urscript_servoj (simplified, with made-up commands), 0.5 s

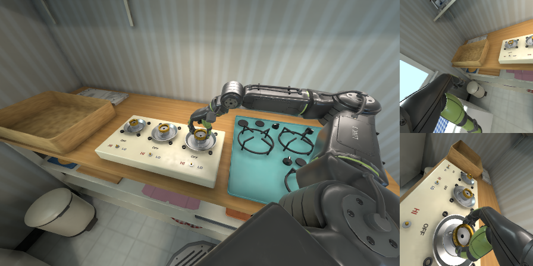R joints 103 75 -100 121 81 -55 22, 445 -261 974, 0 0 -100, 88 47 0, 51, tips 15 11 124, 24 76 125, 6 78 125, -10 43 56, -22 42 51. L joints 27 122 18 102 122 -89 20, 303 388 1289, 0 0 -100, -100 0 0, 96, tips 15 12 123, 21 -106 124, 4 -106 125, -13 -107 122, -28 -104 102. Torso joints 388. Base. Head -32 43. Camera 91 -43 1362, 62 -38 -68, -52 -85 0
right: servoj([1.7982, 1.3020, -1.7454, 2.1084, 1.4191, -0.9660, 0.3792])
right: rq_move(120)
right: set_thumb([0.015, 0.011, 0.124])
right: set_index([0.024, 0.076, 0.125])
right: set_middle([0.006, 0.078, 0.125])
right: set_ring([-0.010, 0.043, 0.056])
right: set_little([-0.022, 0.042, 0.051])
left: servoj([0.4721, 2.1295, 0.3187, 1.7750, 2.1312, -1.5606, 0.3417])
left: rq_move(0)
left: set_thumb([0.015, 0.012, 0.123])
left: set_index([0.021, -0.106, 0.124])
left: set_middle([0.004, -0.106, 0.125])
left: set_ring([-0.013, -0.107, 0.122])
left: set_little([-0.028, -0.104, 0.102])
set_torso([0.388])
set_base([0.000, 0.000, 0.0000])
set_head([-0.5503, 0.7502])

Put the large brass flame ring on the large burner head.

right: servoj([1.7814, 1.3024, -1.7515, 2.1120, 1.3996, -0.9504, 0.3869])
right: rq_move(159)
right: set_thumb([0.016, 0.030, 0.122])
right: set_index([0.023, 0.066, 0.123])
right: set_middle([0.006, 0.069, 0.123])
right: set_ring([-0.010, 0.042, 0.056])
set_base([0.000, 0.000, -0.0002])
